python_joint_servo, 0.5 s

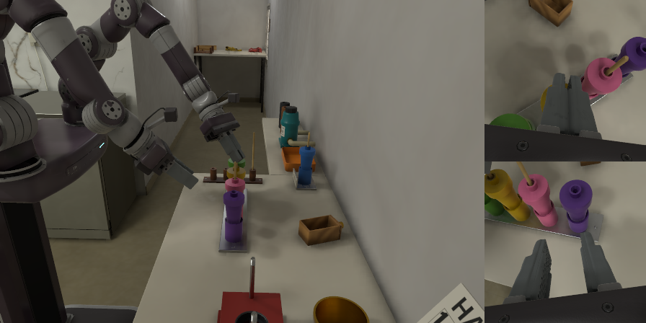R joints 13 -12 50 114 112 26 39, 453 -188 179, 65 27 -71, 38 -93 0, 34. L joints -17 29 15 101 -68 -18 -130, 561 -28 168, 53 -45 -71, -65 -76 0, 4. Torso joints 725. Base. Camera 581 -889 519, -1 92 -39, 100 2 2
right.servo_j([0.230, -0.209, 0.864, 1.982, 1.952, 0.455, 0.681])
right.gripper.move(0.034)
left.servo_j([-0.295, 0.508, 0.253, 1.761, -1.194, -0.306, -2.267])
left.gripper.move(0.004)
torso.move(0.725)
base.move(0.000, 0.000, 0.000)

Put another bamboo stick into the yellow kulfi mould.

right.servo_j([0.229, -0.212, 0.881, 1.970, 1.953, 0.455, 0.681])
left.servo_j([-0.295, 0.511, 0.266, 1.758, -1.131, -0.308, -2.326])
left.gripper.move(0.024)
torso.move(0.727)
